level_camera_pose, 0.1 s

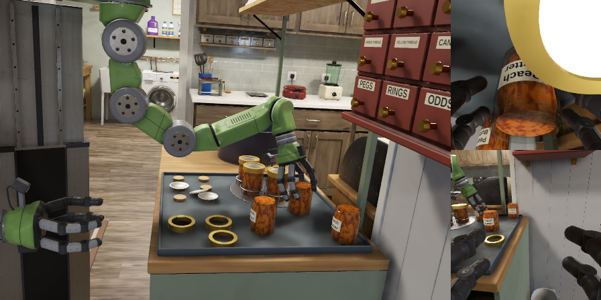R -227 340 661, 96 0 26, 26 0 -96, 81, tips 18 -49 147, 18 48 146, -18 48 146, -18 -49 147. L 252 407 1059, 32 91 -27, 65 0 76, 81, tips 19 49 146, 18 -48 147, -18 -48 147, -18 49 147. Base. Camera 485, 2 27 96, 100 -7 0
R443585415596500526526500404081t500500500i500500500m500500500r500500500 L563602515532591473565500576081t500500500i500500500m500500500r500500500 B500500500

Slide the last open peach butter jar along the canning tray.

R443585415597500526526500403081 L563601515532591473565500576082r500501500
